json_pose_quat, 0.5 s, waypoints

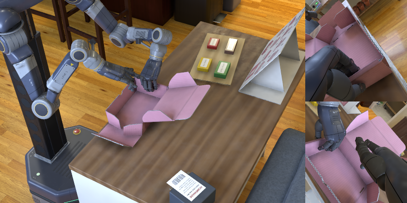R 463 -61 152, 6 8 -100, 89 44 9, 0, tips 56 103 74, 27 144 96, 3 90 124, -12 103 122, -34 123 84. L 509 86 45, 0 0 -100, 1 100 0, 7, tips 16 -27 123, 21 -49 125, 3 -49 124, -12 -50 119, -26 -47 108. Base. Camera 1286 -1171 1320, -38 63 -68, 87 48 -4
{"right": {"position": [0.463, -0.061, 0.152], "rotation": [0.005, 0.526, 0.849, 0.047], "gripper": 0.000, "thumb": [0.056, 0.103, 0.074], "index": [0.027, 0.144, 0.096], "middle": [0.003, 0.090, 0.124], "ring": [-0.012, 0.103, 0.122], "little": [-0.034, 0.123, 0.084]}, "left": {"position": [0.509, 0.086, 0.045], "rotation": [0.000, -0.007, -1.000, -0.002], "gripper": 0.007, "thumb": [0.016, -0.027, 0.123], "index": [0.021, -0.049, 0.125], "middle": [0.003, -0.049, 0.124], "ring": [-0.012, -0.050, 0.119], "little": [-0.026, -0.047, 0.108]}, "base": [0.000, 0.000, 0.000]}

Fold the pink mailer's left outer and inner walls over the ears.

{"right": {"position": [0.449, -0.002, 0.147], "rotation": [0.000, 0.609, 0.793, 0.002], "gripper": 0.001, "thumb": [0.057, 0.103, 0.075], "index": [0.027, 0.145, 0.095], "little": [-0.035, 0.124, 0.084]}, "left": {"position": [0.522, 0.089, 0.044], "rotation": [-0.003, -0.019, -1.000, 0.000], "gripper": 0.000, "thumb": [0.018, -0.059, 0.111], "index": [0.018, -0.023, 0.109], "middle": [0.005, -0.040, 0.118], "ring": [-0.012, -0.049, 0.119], "little": [-0.025, -0.046, 0.108]}}
